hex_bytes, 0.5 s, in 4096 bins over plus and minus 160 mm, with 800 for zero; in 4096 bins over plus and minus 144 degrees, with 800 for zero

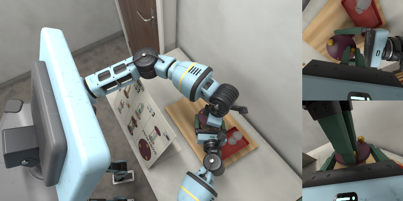R 183 753 329, 8 14 99, 100 1 -8, 95. L 182 725 294, -1 100 0, -36 0 -93, 16. Base. Camera 886, -9 86 50, 100 10 0

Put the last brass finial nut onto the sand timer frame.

8008008008008008003C88007FF7DB800800800BDF800800800
